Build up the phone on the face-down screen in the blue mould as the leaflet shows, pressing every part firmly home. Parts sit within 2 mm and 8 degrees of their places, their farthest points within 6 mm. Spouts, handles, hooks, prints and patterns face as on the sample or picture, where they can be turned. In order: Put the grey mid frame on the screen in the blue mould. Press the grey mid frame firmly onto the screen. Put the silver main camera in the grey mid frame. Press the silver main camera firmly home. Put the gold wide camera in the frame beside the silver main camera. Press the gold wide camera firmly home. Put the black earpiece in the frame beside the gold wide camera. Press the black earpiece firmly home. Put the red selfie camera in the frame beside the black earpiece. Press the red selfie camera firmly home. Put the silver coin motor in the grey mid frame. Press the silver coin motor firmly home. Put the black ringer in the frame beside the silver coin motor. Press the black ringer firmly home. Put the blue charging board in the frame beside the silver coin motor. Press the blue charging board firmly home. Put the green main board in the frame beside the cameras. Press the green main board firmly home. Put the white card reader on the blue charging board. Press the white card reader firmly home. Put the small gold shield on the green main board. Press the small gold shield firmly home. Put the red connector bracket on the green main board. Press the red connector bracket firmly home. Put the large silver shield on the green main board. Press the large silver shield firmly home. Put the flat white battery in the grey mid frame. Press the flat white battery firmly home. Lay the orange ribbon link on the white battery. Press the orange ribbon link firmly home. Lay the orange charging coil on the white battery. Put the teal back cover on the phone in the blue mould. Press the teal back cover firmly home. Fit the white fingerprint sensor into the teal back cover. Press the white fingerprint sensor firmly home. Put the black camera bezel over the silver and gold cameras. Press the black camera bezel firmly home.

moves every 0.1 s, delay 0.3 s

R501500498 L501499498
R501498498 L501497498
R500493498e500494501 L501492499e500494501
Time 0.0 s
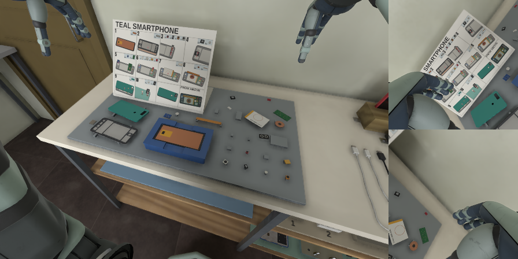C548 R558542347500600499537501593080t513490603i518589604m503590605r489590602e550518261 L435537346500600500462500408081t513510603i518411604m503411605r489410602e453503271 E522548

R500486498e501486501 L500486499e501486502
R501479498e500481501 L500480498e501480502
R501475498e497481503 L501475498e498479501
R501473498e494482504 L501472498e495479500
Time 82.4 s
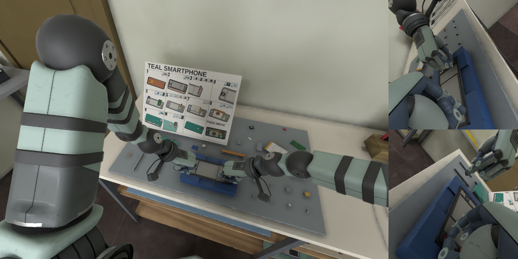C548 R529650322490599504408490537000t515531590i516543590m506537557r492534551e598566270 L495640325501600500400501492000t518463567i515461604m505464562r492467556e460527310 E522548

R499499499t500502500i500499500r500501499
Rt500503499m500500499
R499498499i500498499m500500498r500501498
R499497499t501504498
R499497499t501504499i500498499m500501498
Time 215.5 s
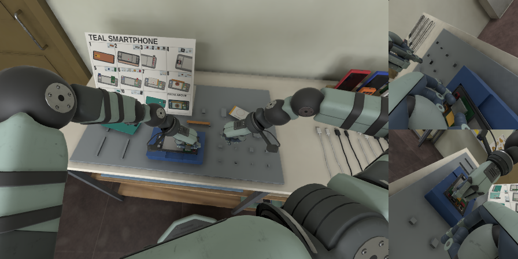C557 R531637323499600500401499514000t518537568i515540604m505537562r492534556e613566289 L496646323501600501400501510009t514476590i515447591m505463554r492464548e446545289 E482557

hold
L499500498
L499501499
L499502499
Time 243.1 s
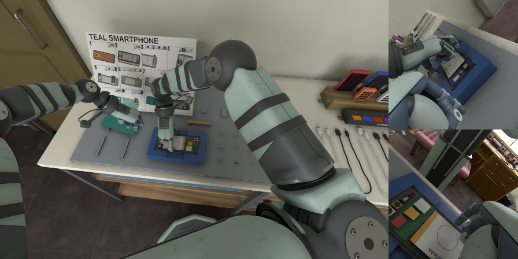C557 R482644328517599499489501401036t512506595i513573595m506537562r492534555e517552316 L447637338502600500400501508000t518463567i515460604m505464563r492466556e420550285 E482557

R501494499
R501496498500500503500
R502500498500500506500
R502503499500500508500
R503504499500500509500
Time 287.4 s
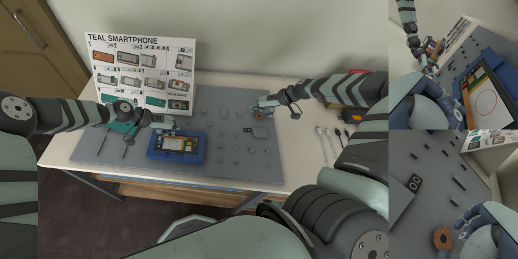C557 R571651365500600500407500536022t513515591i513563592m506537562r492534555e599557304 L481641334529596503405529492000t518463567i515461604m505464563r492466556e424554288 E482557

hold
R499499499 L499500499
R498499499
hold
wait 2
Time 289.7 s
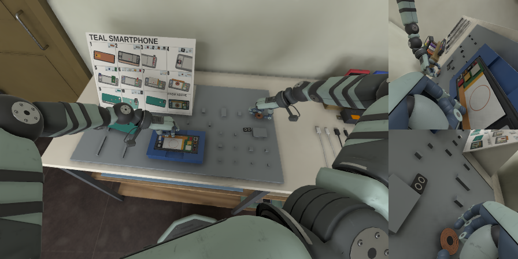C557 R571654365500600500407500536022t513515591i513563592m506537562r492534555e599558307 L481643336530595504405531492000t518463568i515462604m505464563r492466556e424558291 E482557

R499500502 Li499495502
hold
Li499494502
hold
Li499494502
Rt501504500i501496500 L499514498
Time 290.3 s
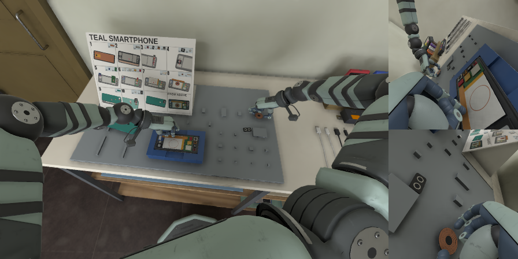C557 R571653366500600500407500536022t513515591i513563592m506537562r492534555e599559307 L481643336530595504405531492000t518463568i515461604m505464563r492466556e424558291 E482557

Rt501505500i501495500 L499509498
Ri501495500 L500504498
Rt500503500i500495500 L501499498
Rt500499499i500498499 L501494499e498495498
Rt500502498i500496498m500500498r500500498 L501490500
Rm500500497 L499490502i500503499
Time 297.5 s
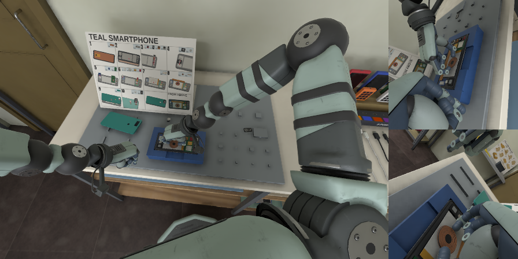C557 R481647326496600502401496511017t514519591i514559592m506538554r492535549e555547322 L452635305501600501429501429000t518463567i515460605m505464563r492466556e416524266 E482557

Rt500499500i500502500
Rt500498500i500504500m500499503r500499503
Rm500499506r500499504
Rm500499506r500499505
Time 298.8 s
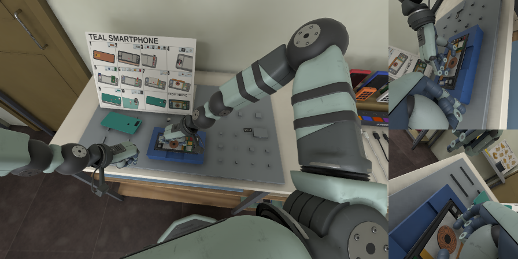C557 R481647326496600502401496511021t514516591i514562592m506537562r492534555e555547322 L452635305501600501429501429000t518463567i515460605m505464563r492466556e416524266 E482557

R519480500 L476500540498491500500
R529480500500501499500 L474502545498489499500
R539484501499501499500 L474504547499488499500
R546487502499501499500 L473506546499488500500
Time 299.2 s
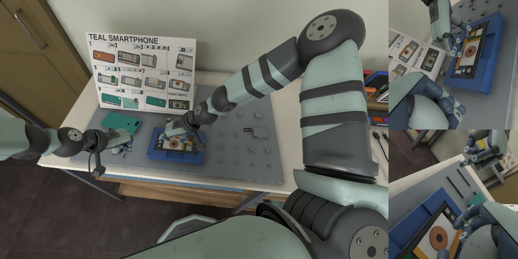C557 R484641327497600502401497510021t514516591i514562592m506537562r492534555e557542320 L445633317501600499436500423000t518463567i515460605m505464563r492466556e417524267 E482557

R548491502499501499500e546500482 L473509546498488500500
R547496501499501499500e543502481 L474512545498488500500
R543500501499501499500e535503482 L476515541499490501500
R535503501 L479517534499492501500
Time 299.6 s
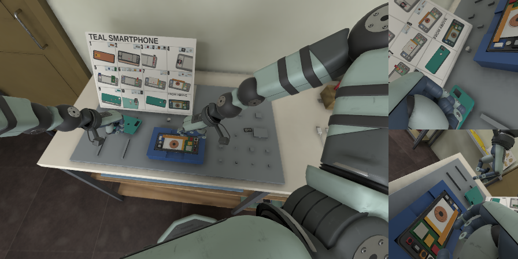C557 R501634328498600501401498512021t514516591i514562592m506537562r492534556e572537313 L433635337503600496450498413000t518463567i515460605m505464563r492466556e416531273 E482557

R525505500 L485518524500494500500
R516506499500500499500 L491517513500496500500
R508504499 L496510505
R502501499
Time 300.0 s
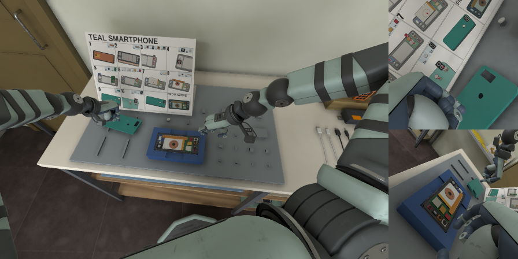C557 R518635328499600500401499513021t514516591i514562592m506537562r492534556e589538305 L424643354503600494463495407000t518463567i515460605m505464563r492466556e415545281 E482557

hold
hold
hold
hold
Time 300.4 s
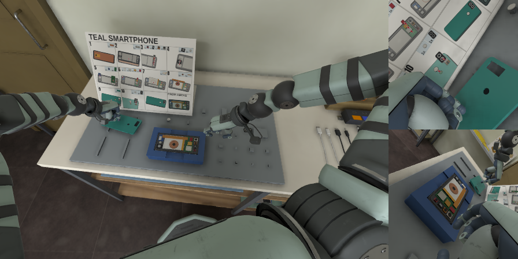C557 R521637328499600500401499513021t514516591i514562592m506537562r492534556e592539303 L422647357504600494465495406000t518463567i515460605m505464563r492466556e415551283 E482557

hold
hold
R499499498
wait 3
Lt500499502i499497501
Lt499501515i499485503m499499509
Lt497516532i501468503m499491527
Lt496536533i502461500m499467539
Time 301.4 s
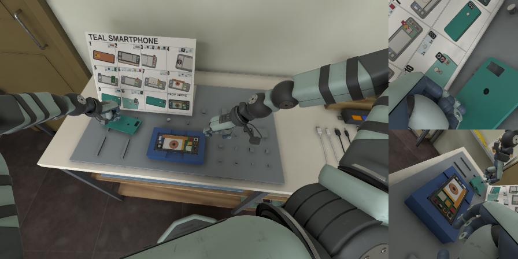C557 R521636328499600500401499513021t514516591i514562592m506537562r492534556e591539304 L422646357503600494465495406000t518463567i515460605m505464563r492466556e415551283 E482557

Lt496544520i505466497m501450531
Li505477496m501457515
Lt499517499m501476502
Li502494498
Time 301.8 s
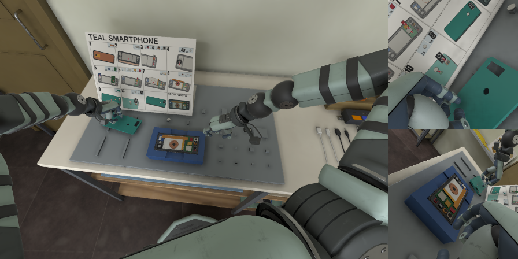C557 R521636328499600500401499513021t514516591i514562592m506537562r492534556e591539304 L422646357503600494465495406020t515477598i515433608m504454591r492466556e415551283 E482557

Lt500503499
hold
Lm500499500
hold
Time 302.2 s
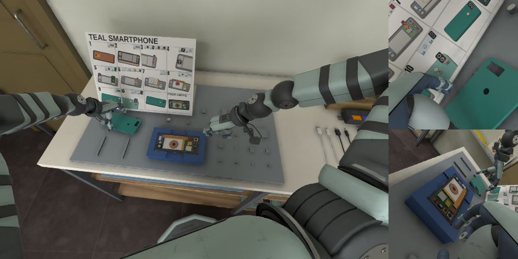C557 R521636328499600500401499513021t514516591i514562592m506537562r492534556e591539304 L422646357503600494465495406081t513510603i520413605m505411605r492466556e415551283 E482557

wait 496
L502503498500499500500
L503507498
L503508498
L501506499
L500505498
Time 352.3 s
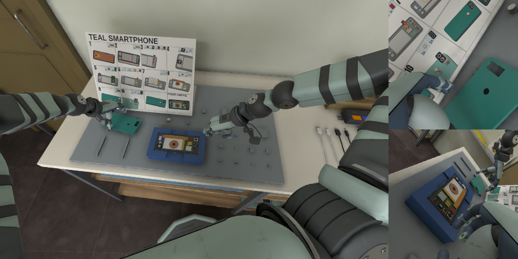C557 R521636328499600500401499513021t514516591i514562592m506537562r492534556e591539304 L422646357503600494465495406081t513511603i520412605m505410605r492466556e415551284 E482557

L500503498
hold
L499500499
hold
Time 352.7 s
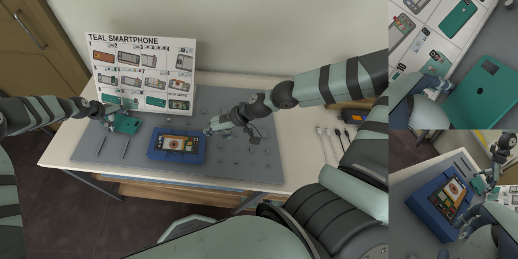C557 R521636328499600500401499513021t514516591i514562592m506537562r492534556e591539304 L423650356504600494466495406081t513511603i520412605m505410605r492466556e415553284 E482557

hold
hold
hold
Lt500493502i500502501m500502500
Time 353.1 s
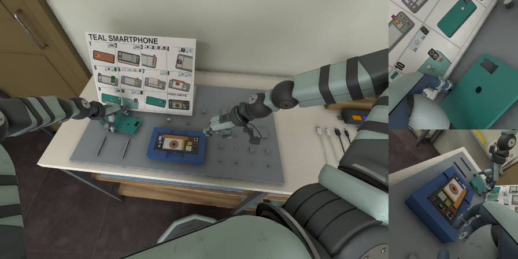C557 R521636328499600500401499513021t514516591i514562592m506537562r492534556e591539304 L423651356504600494466495406081t513511603i520412605m505410605r492466556e415554284 E482557

Li500505501m500505500
Lt500494501
Li500503500m500505500
Lt500488502i500504501m500506500r500500499
Lt502461498i499518502m500518499r500500498
Lt504441487i498530500m500528496r500500497
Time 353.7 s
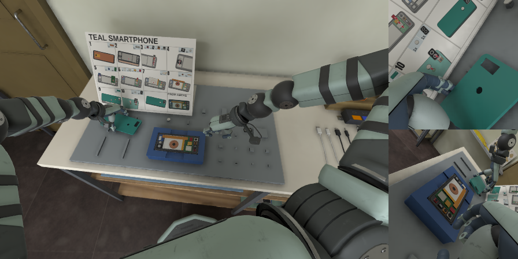C557 R521636328499600500401499513021t514516591i514562592m506537562r492534556e591539304 L423651356504600494466495406076t513504605i520417606m505415605r492466556e415554284 E482557

Lt504445488i498530500
Lt504448487r500500498
Lt503450489i498528500m499526497r500500498
Lt503451490r500500498
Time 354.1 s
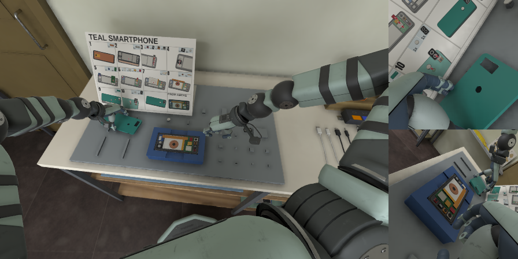C557 R521636328499600500401499513021t514516591i514562592m506537562r492534556e591539304 L423651356504600494466495406069t513500606i520418606m505417605r492466553e415554284 E482557

L500498499t503452490i499527500m500525497r500500498
R501499499 L500495499
R502499499500501499500 L502491498t503453491i499526500m500524497r500500498
L506487495501499500500t503454492m499523498r500499498
L513484492501498500500t503455493i498524501m499522498
L523484488501497500500t503456493r500499499
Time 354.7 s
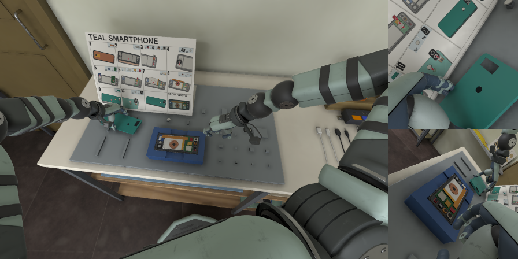C557 R521636328499600500401499513021t514516591i514562592m506537562r492534556e591539304 L423650356504600494466495406069t513500605i520418606m506418605r492466550e415553284 E482557

L533486484501497501500t503457494i498523501m500521498r500499499
L541488481501496501500
L544491479501495501500t502458494
L546493478501495501500r500499499
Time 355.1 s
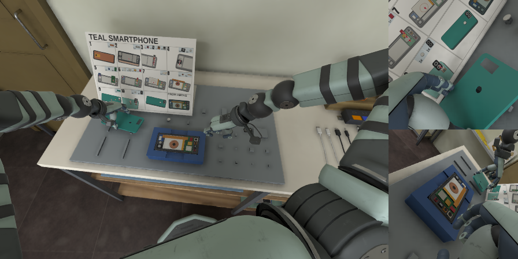C557 R521636328500600500401500514021t514516591i514562592m506537562r492534556e592539303 L429644354504600495469496405070t513500605i520418606m505418605r492465548e418545283 E482557

L546495477501495501500
L546496477501494501500e527489500
L546498477502494500500e530492501
L545500478502495500500t502459494e535494502
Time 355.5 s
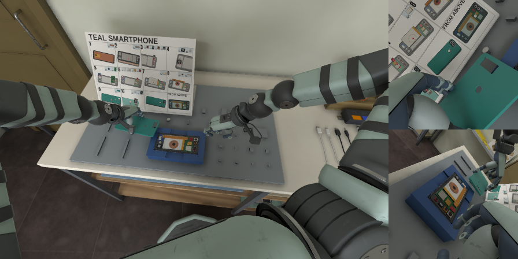C557 R521636328500600500401500514021t514516591i514562592m506537562r492534556e591539304 L447640345502600497475497403070t513500605i520418606m505418605r492464547e428535281 E482557

L544501479501495501500e536498502
L541503480501496501500e526504504
L535505483501497500500t502460495i499522501m499520499e514510507
L524506487501498500500t501461496e505514509
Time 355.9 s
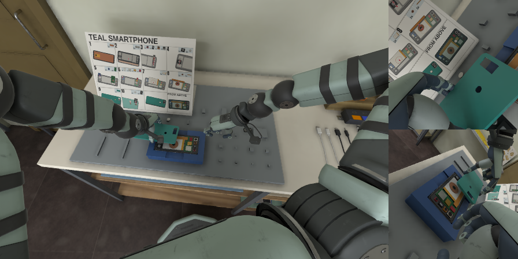C557 R521636328500600500401500514021t514516591i514562592m506537562r492534556e591539304 L467640336501600499483499401070t513500605i520418606m505418605r492464547e441531281 E482557

L515507491e501514508
L507505495500499500500e500510505
L503501498t502459495m500520498e500504502
hold
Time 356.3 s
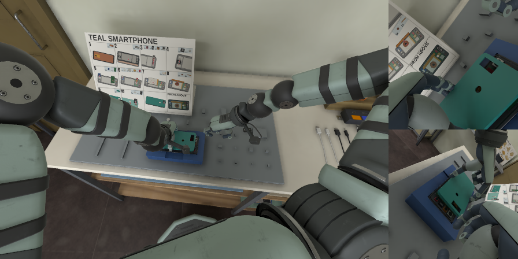C557 R521637329500600500401500514021t514516591i514562592m506537562r492534556e590539304 L482642329500600501488501401070t513500605i520418606m505418606r492464547e448533284 E482557

hold
L499500499t502461495i499521501m500519498e497503502
L499501499t502462496i499520501m500518499e495505503
L499501500e494507504
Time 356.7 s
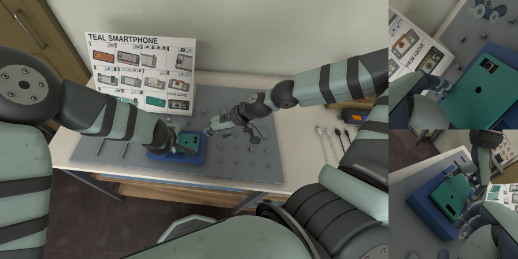C557 R521636328500600500401500514021t514516591i514562592m506537562r492534556e591539304 L484643328500600501489501401070t512501605i520418606m505418606r492464547e449535285 E482557

L500501499t502463496e494507504
L500501499i499519501e496506503
L499501499e499504502
Le500503501
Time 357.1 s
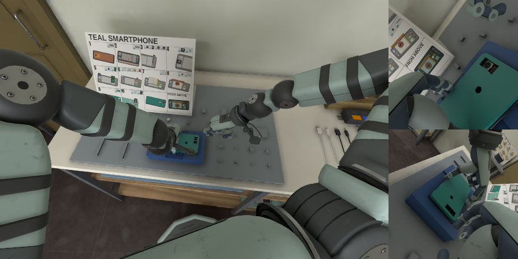C557 R521636328500600500401500514021t514516591i514562592m506537562r492534556e591539304 L484643328500600501489501401070t512501605i520418606m505418606r492464547e447537286 E482557

Lt502464497m500517499
hold
Lt502466497i499518501m500516499
L500499498500500501500
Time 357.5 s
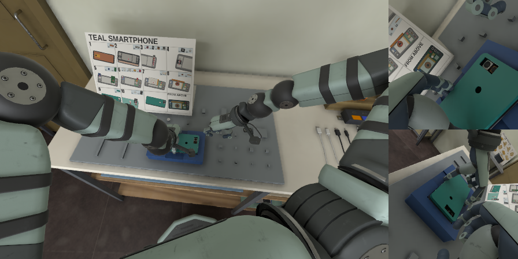C557 R521637328500600500401500514021t514516591i514562592m506537562r492534556e591539304 L484644328500600501489501401070t512501605i520418606m505418606r492464547e446538286 E482557

hold
L499499499500499501500
L499499499t502468498i499517501m500515499
hold
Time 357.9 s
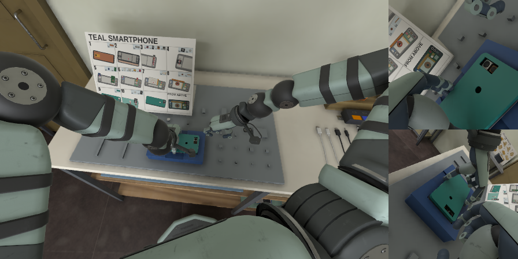C557 R521636328500600500401500514021t514516591i514562592m506537562r492534556e591539304 L484644328499600501489500401070t512501605i520418606m505418606r492464547e447538286 E482557

Lt502470498i499516501m499514499
Lt502471499
Lt501478501i500511502m500510500
Lt500492501i500504501m500503500
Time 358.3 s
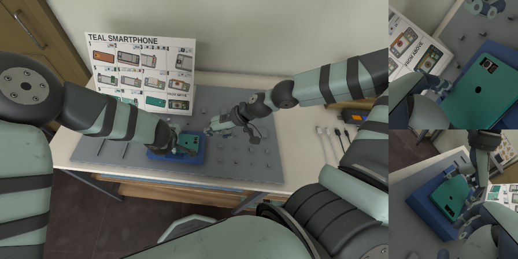C557 R521636328500600500401500514021t514516591i514562592m506537562r492534556e591539304 L484644328499600500490500401070t512501605i520418606m505418606r492464547e447538286 E482557

Lt499500500i500499500m501500500
Lm500499500
Lt500500501i500499500m500499500
Lt500500501i500499500m500499500
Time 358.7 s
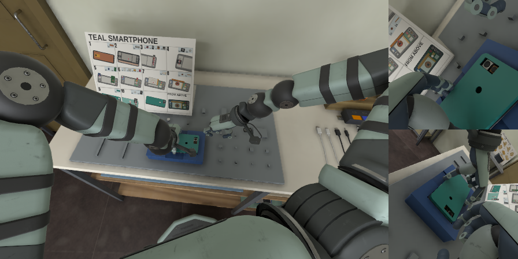C557 R521636328500600500401500514021t514516591i514562592m506537562r492534556e591539304 L484644328499600500490500401072t513502605i520418606m505418606r492464547e447538286 E482557

Lt500502500i500498500m500497500
Li500498500
hold
Lt500502500m500499500r500501504
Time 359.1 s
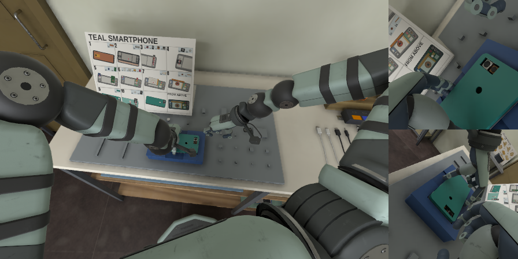C557 R521636328500600500401500514021t514516591i514562592m506537562r492534556e591539304 L484644328499600500490500401076t512504605i520416606m505416606r492464547e447538286 E482557

Lt500503499i500499500m500499500
Lr500501504
Lr500501504
Lr500501504
Lr500501504
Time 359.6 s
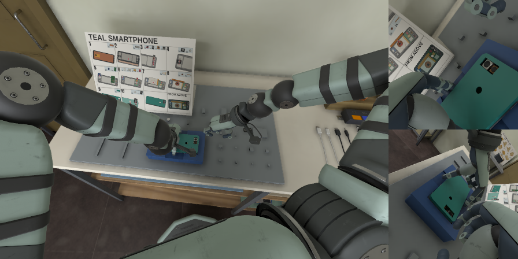C557 R521636328500600500401500514021t514516591i514562592m506537562r492534556e591539304 L484644328499600500490500401081t512507604i520414605m505413606r492465550e447538286 E482557

hold
L499496499
L499492498
L499488498500502500500
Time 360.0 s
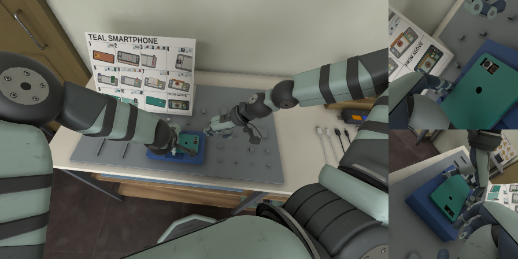C557 R521636328500600500401500514021t514516591i514562592m506537562r492534556e591539304 L484644328499600500490500401081t512508604i520413605m505413606r492466554e447538286 E482557

R499499499t500502500i500498500 L498487497500505499500
R493496503t500505500i500495500 L493487493500510499500
R486493508i500494500 L487487489500515499500
R475494514500499500500t500504500i500494500 L482489485500519499500
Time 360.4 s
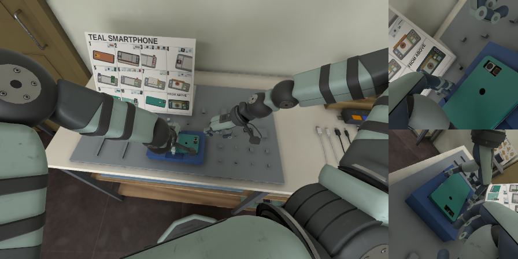C557 R521636328500600500401500514021t514516591i514562592m506537562r492534556e591539304 L484641328499600500488500401081t512508604i520413605m505413606r492466556e446536285 E482557

R466497520 L479491483500522499500
R459501526t500502500 L480495482500521499500
R455504529500499500500t500502500 L482498484500519500500
R454507528t501503500 L486501487500515500500e470507491
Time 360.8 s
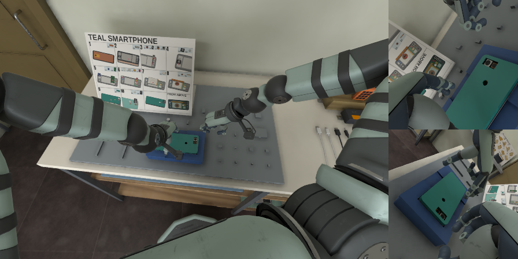C557 R515635332500600500401500514013t514520591i514556592m506537562r492534556e585538307 L479636324500600501468501405081t512508604i520413605m505413606r492466556e434531281 E482557

R454509528501499501500t500501499i500497499r500500499 L490503490500511499500
R455512527501499501500i500499500r499500500 L494503494
R456515527i500499499r499500500
R461518524t500501500i500501500r500500501
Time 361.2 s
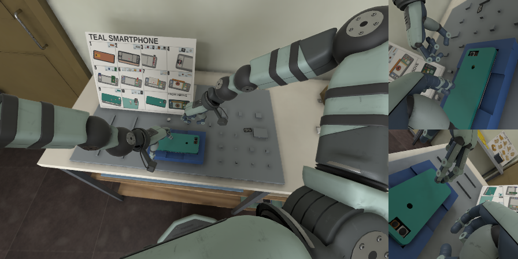C557 R497637344501600499401501512010t514523591i514555592m506537562r492534556e567540317 L472635318501600501443501418081t512508604i520413605m505413606r492466556e419531275 E482557

R468521520501499500500r501500500 L501499499
R479521513
R489518506
R496510502
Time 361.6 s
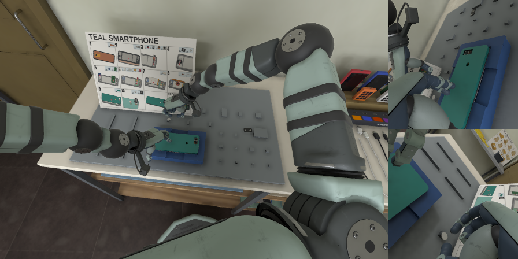C557 R478643356500600499401500511008t514524590i515553591m506537562r491534555e549550323 L471635317502600501440502420081t512508604i520413605m505413606r492466556e416533274 E482557

R500503500
hold
hold
hold
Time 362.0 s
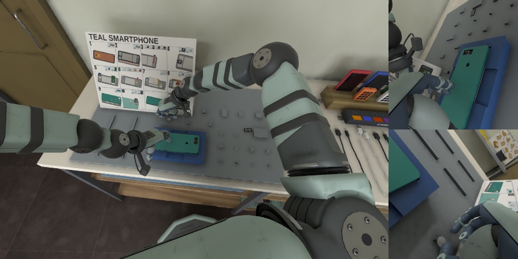C557 R472651360500600499401500510008t514525590i515554592m506537562r492534555e541559325 L471635317502600501440502420081t512508604i520413605m505413606r492466556e416532274 E482557

hold
hold
R501499499
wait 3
R500495499
R500491499 L501499499501501500500
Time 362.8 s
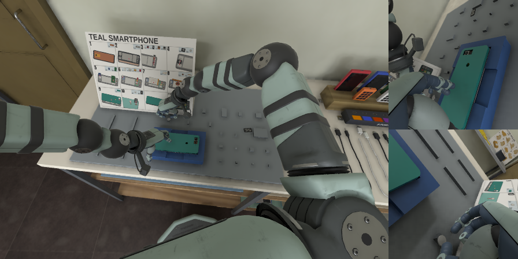C557 R472651360500600500401500510008t514525590i515554592m506537562r492534555e541559325 L471635317501600501440502420081t512508604i520413605m505413606r492466556e416532274 E482557

R501486499 L504497502502501499500
R501482498 L508495506504500497500
R500476499 L514495510507500495500
R500473499e506487497 L518497513510500493500
R500476499 L519499514510500492500
